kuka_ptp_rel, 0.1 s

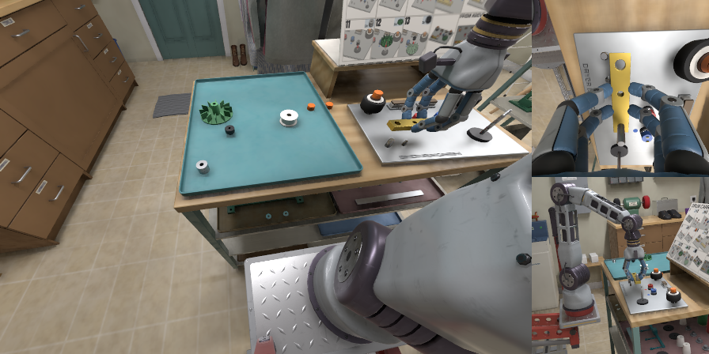R joints 38 -4 123 0 61 -34, 596 -221 63, -1 0 -100, 100 -7 -1, 20, tips 18 -17 146, 18 18 146, -18 18 146, -18 -18 146. Torso joints 156. Base. Camera 318 179 317, 57 -9 -81, -16 -99 0

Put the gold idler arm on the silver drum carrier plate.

PTP_REL {A1 0.17, A2 -0.49, A3 0.87, A4 0.02, A5 -0.38, A6 -0.42}
GRIP(4.9)
